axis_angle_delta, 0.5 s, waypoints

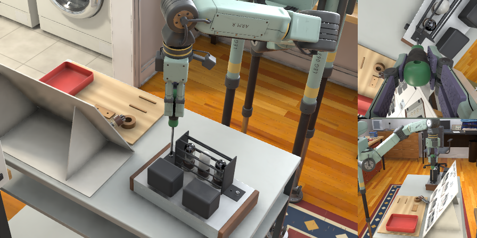R 726 -70 227, 0 0 -100, 92 39 0, 31. Base. Camera 1631 356 1037, -69 -32 -65, -45 89 4

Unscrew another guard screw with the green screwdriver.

position: 0.3 0.0 0.3; rotation: -0.01 0.00 -1.00 61.3; gripper: 1.9
base: 0.0 0.0 0.0
